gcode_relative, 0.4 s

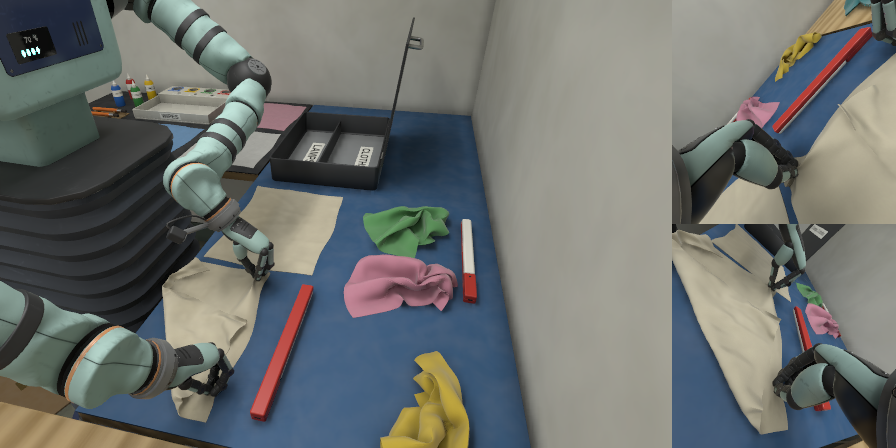R 403 -266 11, 0 0 -100, 54 84 0, 0, tips 12 41 101, 18 46 104, 3 46 103. L 386 -42 28, 3 0 -100, -100 -3 -3, 0, tips 12 -33 104, 18 -39 105, 6 -38 105. Base. Camera 662 -528 527, -21 79 -58, 97 25 0

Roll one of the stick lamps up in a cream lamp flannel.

T1 G91 G1 X-0.4 Y-0.2 Z1.0 A0.0 B0.0 C0.0 S0.5
T1 M100 (thumb) -1.8 -4.7 4.6
T1 M100 (index) 0.4 2.1 3.3
T1 M100 (middle) -0.1 -3.3 1.6
